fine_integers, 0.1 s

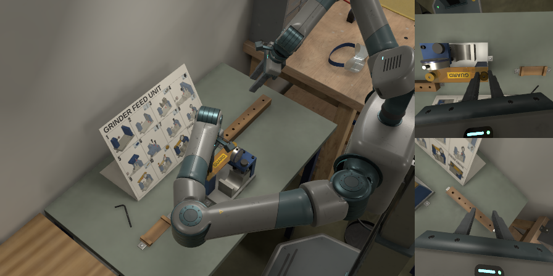R 542 -206 188, 39 3 -92, 39 -91 14, 49. L 518 202 122, -1 0 -100, 4 100 0, 24. Camera 72 1131 1487, 28 -59 -76, -88 -48 4
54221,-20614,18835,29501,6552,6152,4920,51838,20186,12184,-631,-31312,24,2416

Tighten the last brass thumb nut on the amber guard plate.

54268,-20624,18813,29497,6553,6144,4920,52117,20282,12201,-7274,-30535,-35,20
